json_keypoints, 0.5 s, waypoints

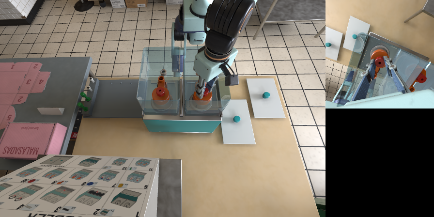R 533 -41 290, 0 0 -100, 61 -79 0, 30. Base. Camera 827 -144 780, -41 -8 -91, -4 100 -7
{"arm": {"points": [532.5, -40.9, 410.3, 517.7, -21.5, 290.2, 548.2, -60.7, 290.4]}, "base": [0.0, 0.0, 0.000]}

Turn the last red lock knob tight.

{"arm": {"points": [535.1, -40.6, 409.3, 538.4, -30.4, 289.3, 530.7, -50.2, 289.3]}, "base": [0.0, 0.1, 0.000]}
